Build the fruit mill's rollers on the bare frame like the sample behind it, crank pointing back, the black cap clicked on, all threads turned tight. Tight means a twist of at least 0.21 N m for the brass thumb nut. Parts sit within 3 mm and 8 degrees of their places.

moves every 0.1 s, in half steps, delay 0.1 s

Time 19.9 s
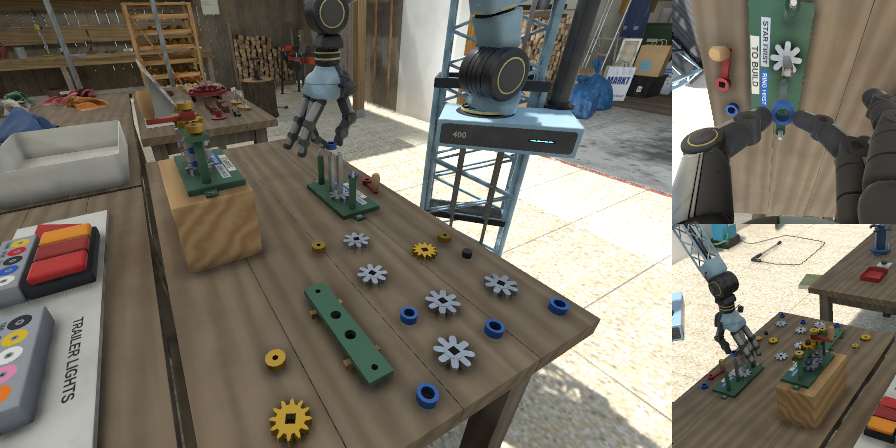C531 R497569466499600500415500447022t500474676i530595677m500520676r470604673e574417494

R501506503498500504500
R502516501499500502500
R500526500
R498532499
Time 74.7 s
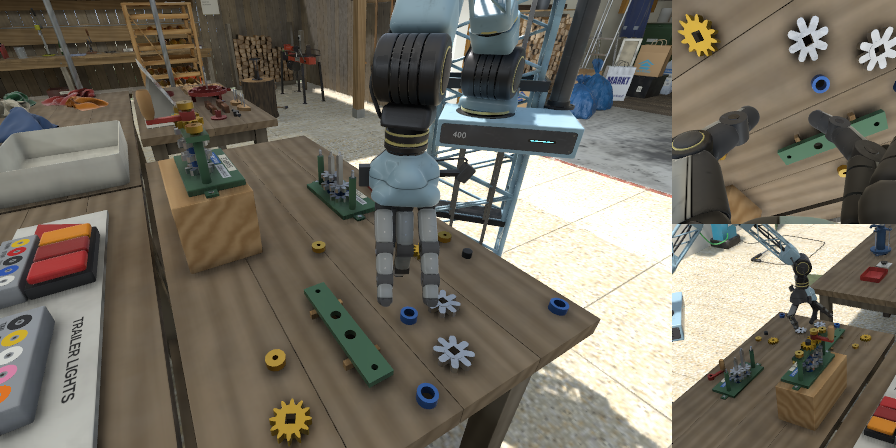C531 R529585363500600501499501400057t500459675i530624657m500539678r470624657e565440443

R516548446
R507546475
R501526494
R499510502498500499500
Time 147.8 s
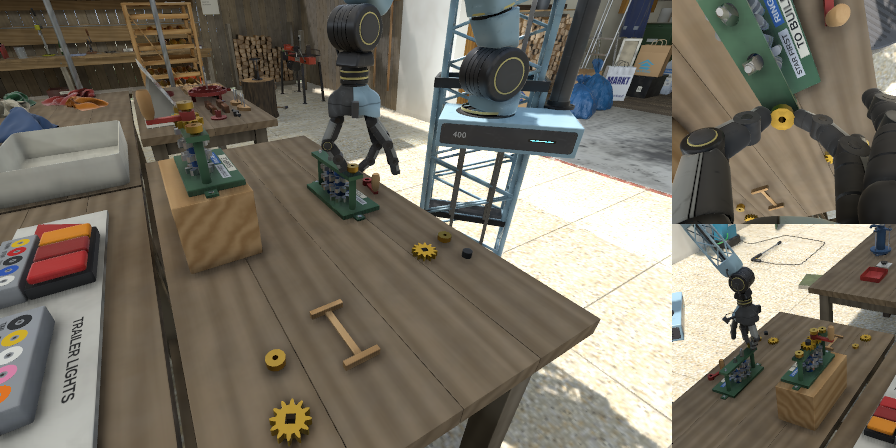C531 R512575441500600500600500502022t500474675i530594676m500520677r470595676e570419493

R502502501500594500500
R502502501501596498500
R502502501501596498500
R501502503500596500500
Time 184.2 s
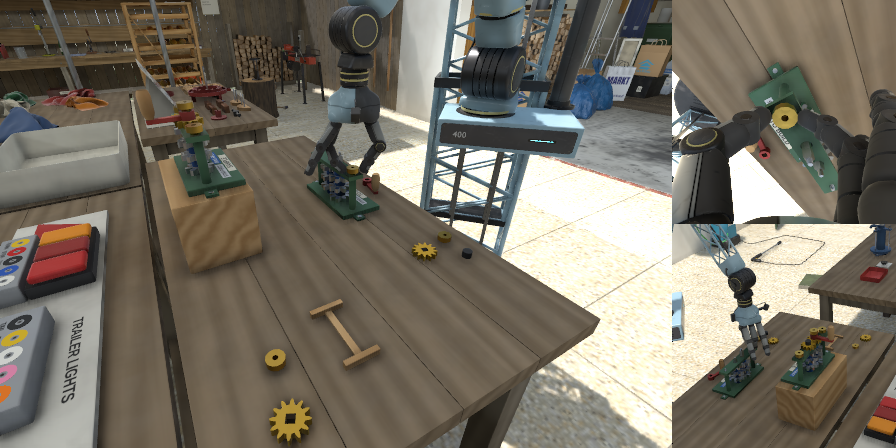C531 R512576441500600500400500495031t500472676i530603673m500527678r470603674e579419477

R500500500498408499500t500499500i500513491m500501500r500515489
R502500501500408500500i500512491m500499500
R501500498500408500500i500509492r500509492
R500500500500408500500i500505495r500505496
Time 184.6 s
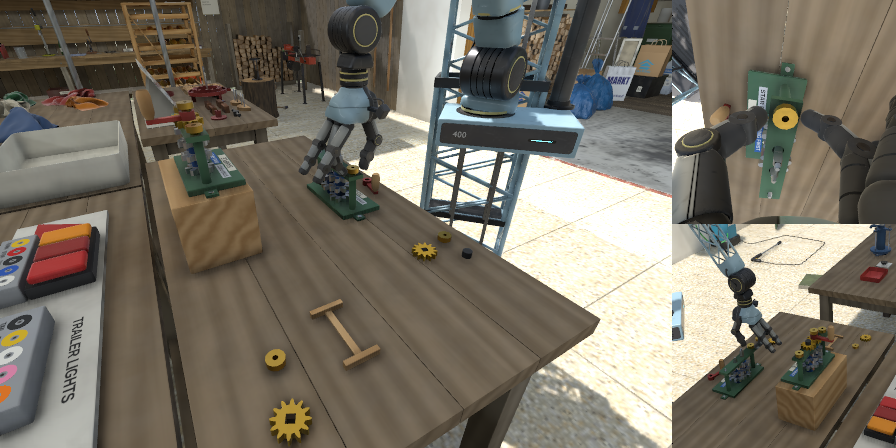C531 R512576441500600500424500435038t500469676i530619662m500530678r470618663e577419481

R499500502500408500500i500504496r500505496
R500500500500408500500i500505496r500505496
R500500500500408500500
R500500500500408500500i500504496
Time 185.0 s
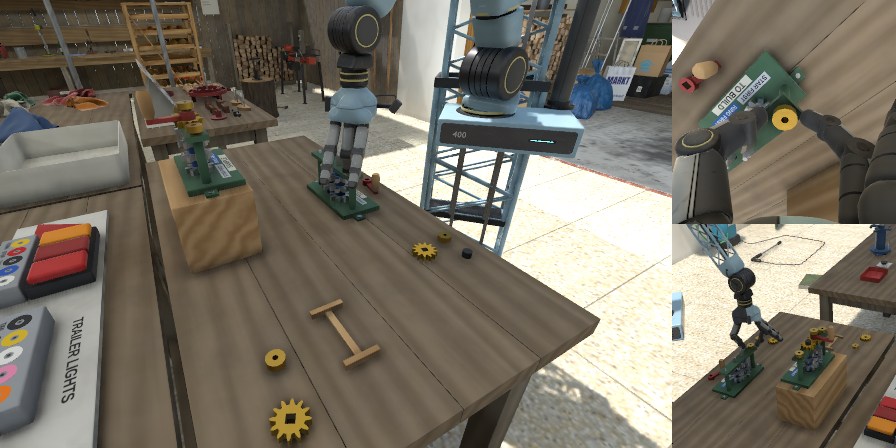C531 R512576441500600500481500402037t500469676i530621660m500529678r470623658e575419484

R500500500500408500500
R500500500500408500500i500501499
R500500500500408500500
R500500500500408500500
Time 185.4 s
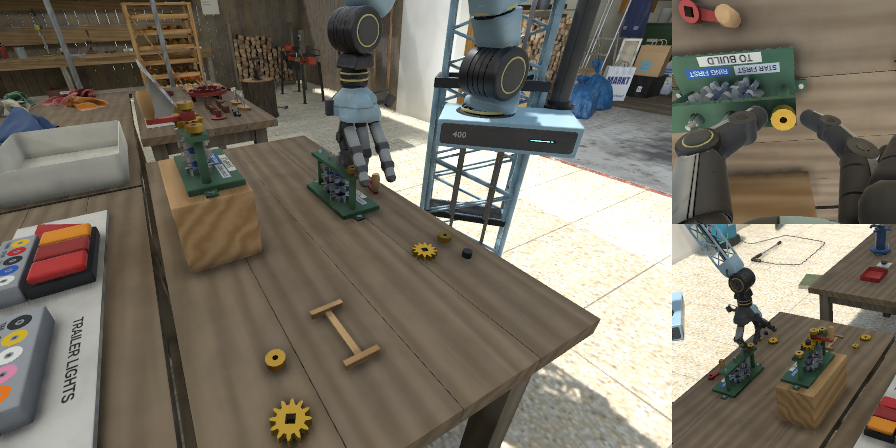C531 R512576441500600500546500411037t500469676i530625657m500529678r470625657e573419487

R500500500500408500500
R500500500500408500500
R501500498500408500500
R501500498500408500500
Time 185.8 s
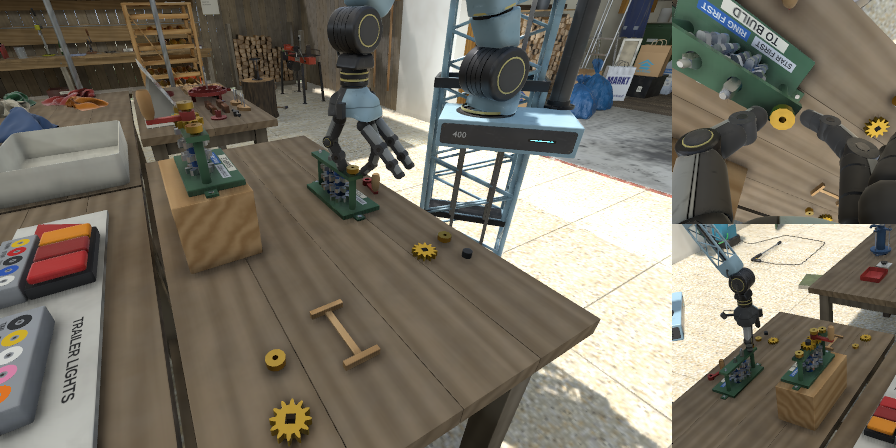C531 R512576441500600500591500459037t500469676i530625656m500529678r470625657e570419490

R500500500500406500500
R500500500500418500500
R500498500500454500500
hold
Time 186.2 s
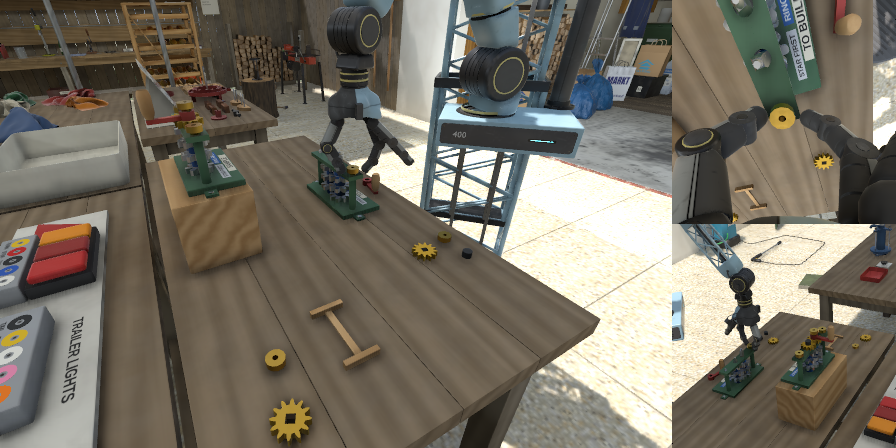C531 R512576441500600500598500522037t500469676i530625656m500529678r470625657e568420493

hold
hold
R500500500500502500500t500503500m500497500
R500500500500504500500t500505500m500495500
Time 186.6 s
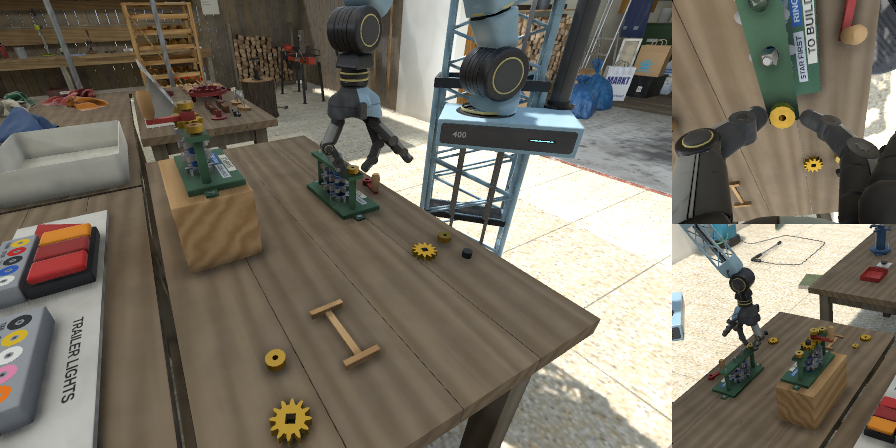C531 R512576441500600500596500528037t500469676i530625656m500529678r470625657e568420494

R500500500500506500500m500495500
Rt500505500m500495500
R500500500500504500500t500499500m500495500
R502500501500508500500t500499500m500495500
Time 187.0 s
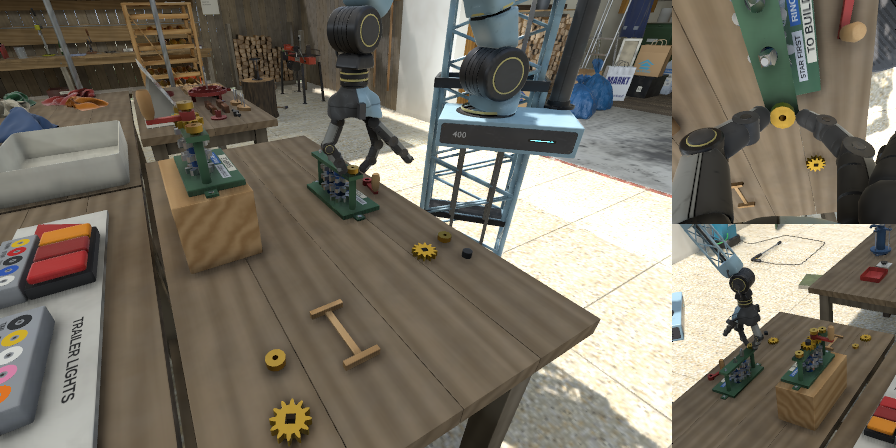C531 R512576441500600500597500525028t500473676i530625656m500524678r470625657e568420494

R502500501500520500500t500505499i500499501m500493498r500499501
R500500500500536500500t500518494i500494505m500477490r500495504
R500500500500562500500t500529488i500493506m500463480r500493506
R500500500500584500500t500531486i500493506m500459476r500493506
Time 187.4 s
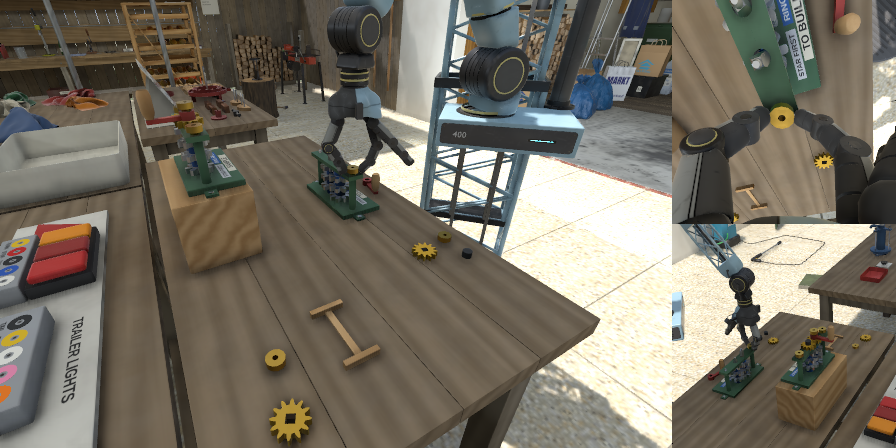C531 R512576441500600500599500511023t500473676i530623658m500520678r470623658e568420493

R502498501500592500500i500492506m500458477r500492506
R501498503500594500500i500492506m500459477r500492506
R501498503500594500500i500492506r500492506
R501498503500592500500i500492505r500492505
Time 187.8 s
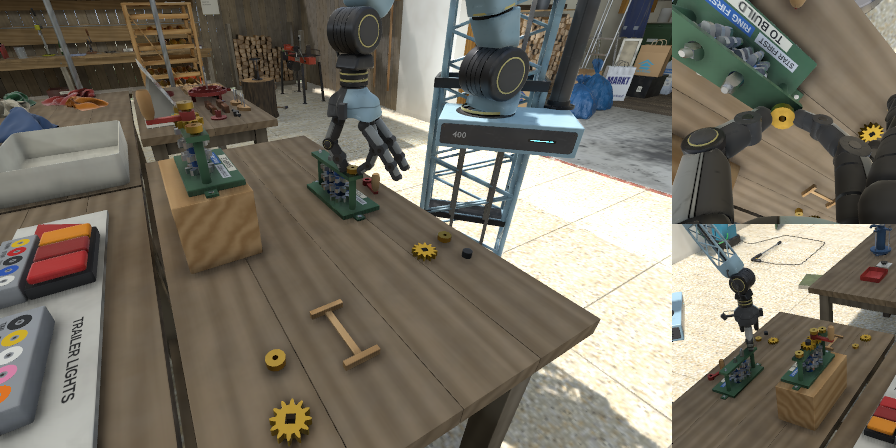C531 R512576441500600500587500451021t500475675i530614666m500520677r470614666e570419490

R503498503500592500500i500492505r500492505
R503498503500592500500i500493504r500493504
R503498503501594498500i500493504r500493504
R503498503501594498500
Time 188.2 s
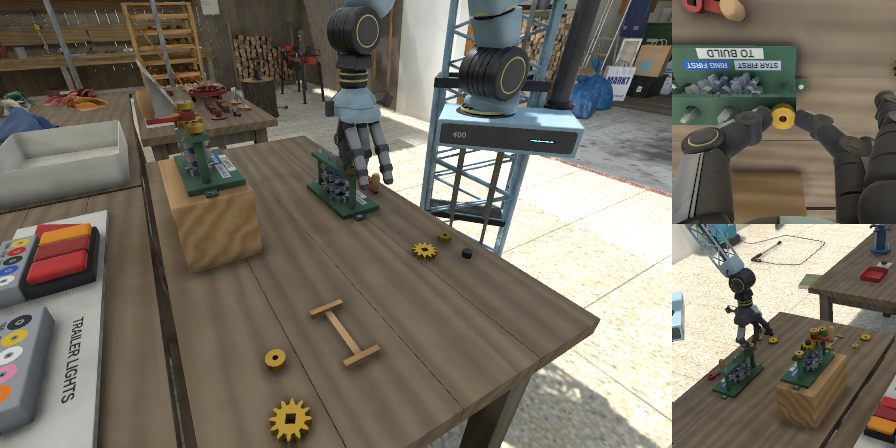C531 R512576441500600499538500408021t500475675i530605672m500520677r470605672e573419486

R503498503500592500500
R504498502500592500500i500497501m500458477r500497501
R504498502500592500500
R504498502501594498500i500498501r500497501
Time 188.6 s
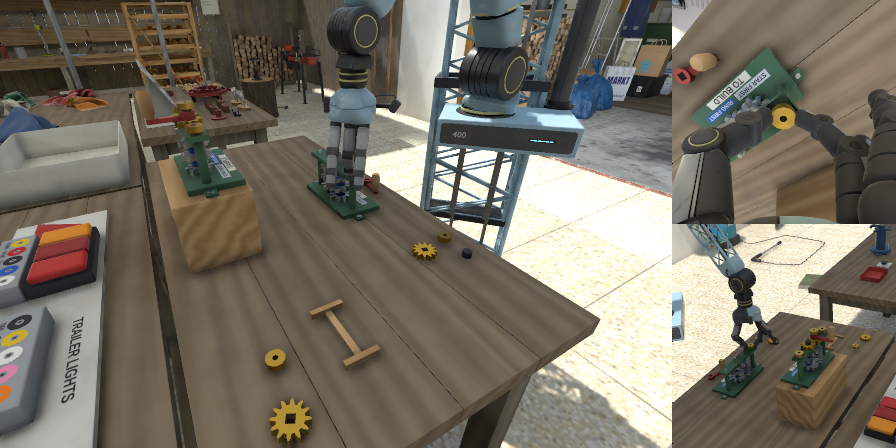C531 R512576441500600499473499404021t500476675i530599675m500520677r470599675e575419483

R505498502501594498500i500497501r500497501
R504498502501592498500
R504498502502592501500
R504498502502592501500
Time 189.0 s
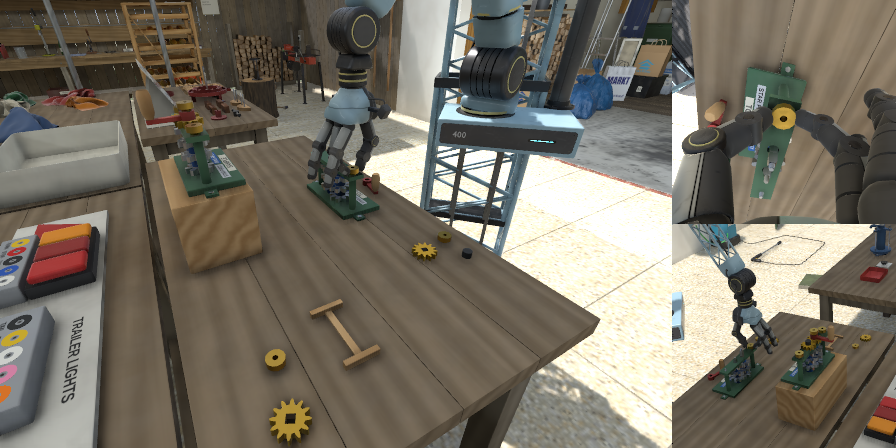C531 R511576441500600499419500441021t500476675i530595676m500521678r470595676e577419480

R504498502500594500500
R504498502501594498500
R504498502501596498500e508502488
R504498502500596500500
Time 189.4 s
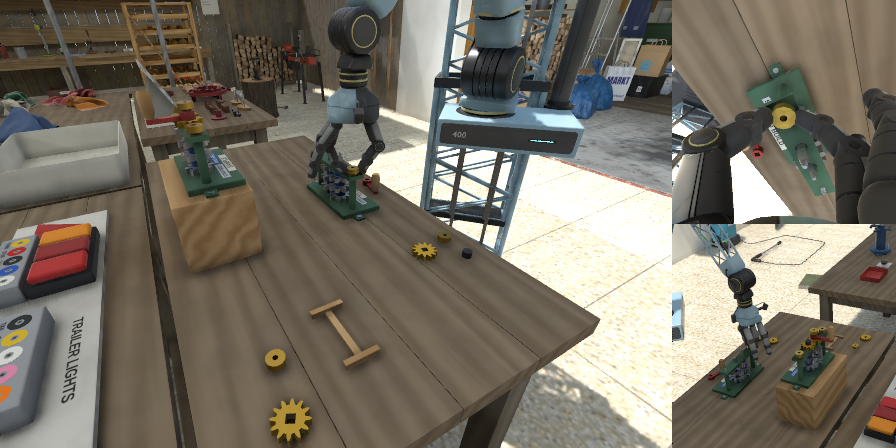C531 R512576441500600500400500503021t500476675i530595676m500521678r470595676e579420477

R504498502500572500500
hold
R502498501501510498500
hold
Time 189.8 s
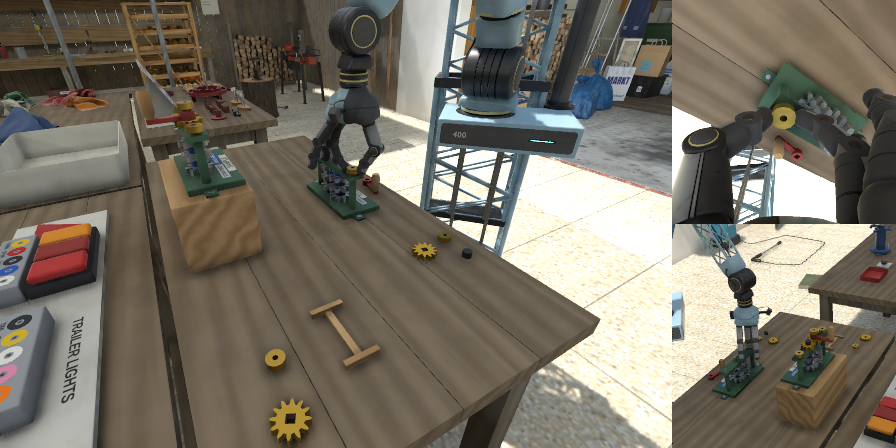C531 R512576441499600500413499549022t500476675i530595676m500521678r470595676e581420475

hold
R502498501498498499500t500526489m500460479
R502498501498496499500t500512496m500481493
R502498501500490500500t500499500m500499500
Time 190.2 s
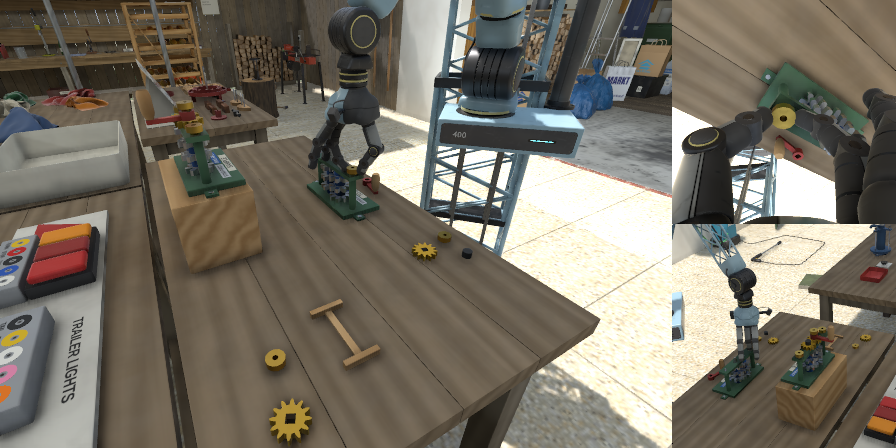C531 R512576441500600500413499549021t500476675i530595676m500521678r470595676e580420475

R502498501501480498500m500501500
R502498501501452498500
R500500500500424500500t500499500m500499500
R501500498500410500500t500498500m500500499
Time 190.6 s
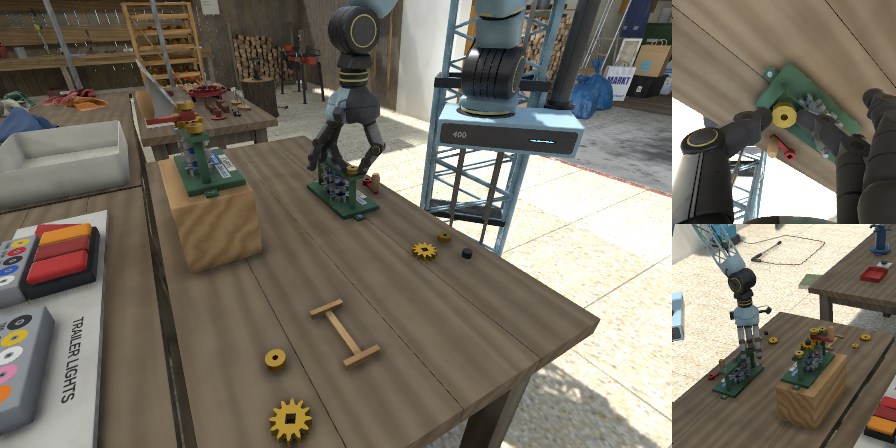C531 R512576442500600500405500533026t500474675i530595676m500523678r470595676e580420476

R503500499500406500500t500494500i500505497m500505500r500505497
R501500498498406499500t500493500i500516491m500506499r500516491
R500500500500406500500t500496500i500517491m500505499r500517491
R500500500500424500500t500499500i500520487m500502500r500520487
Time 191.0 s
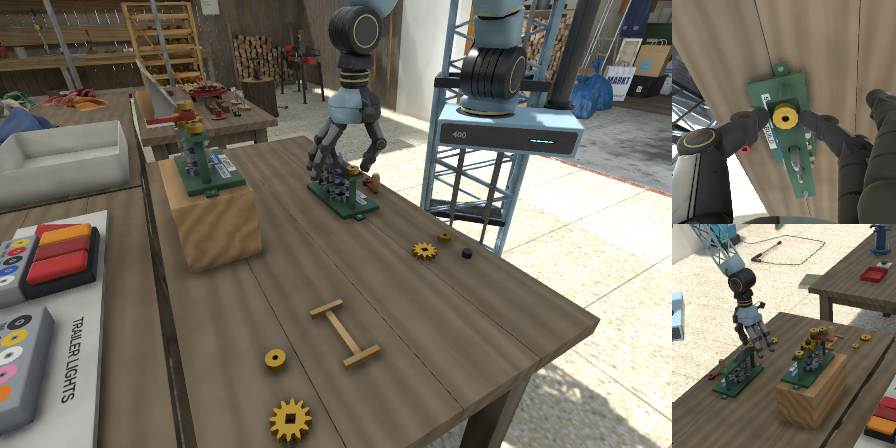C531 R512576441500600500405500467035t500470675i530601673m500528678r470601673e578419479

R500500500501458498500i500515489r500515489
Ri500511492
R500500500500500500500i500506495m500499500r500506495
hold
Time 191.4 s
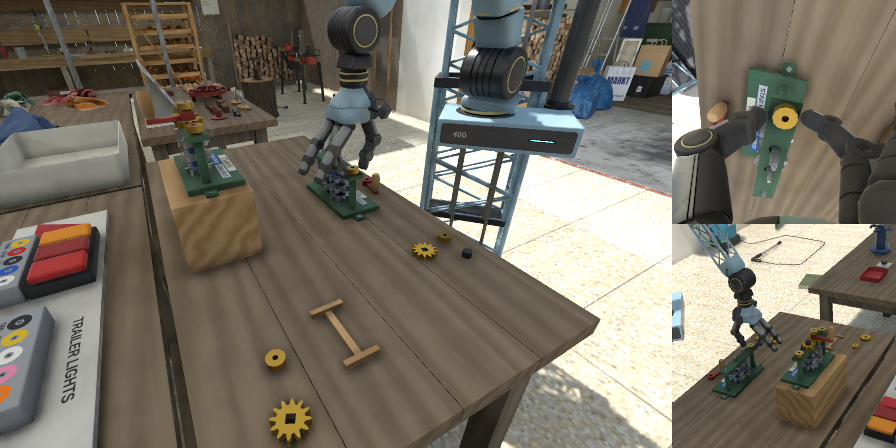C531 R512576441500600500423500436038t500468676i530622659m500530678r470622659e576419481

Ri500501499
Rt500502500i500501499m500497500
R498500499500504500500t500504500m500495500
Rt500504500m500495500
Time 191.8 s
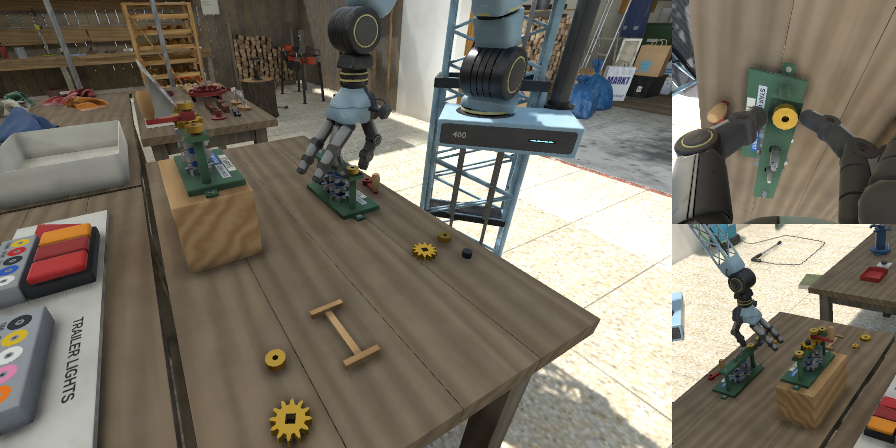C531 R512576441500600500422500437035t500469675i530624657m500528678r470624657e577419481

R498500499500506500500t500504500m500495500
Rt500504500m500495500
R500500500500504500500t500504500m500499500
R502500501500508500500t500504501
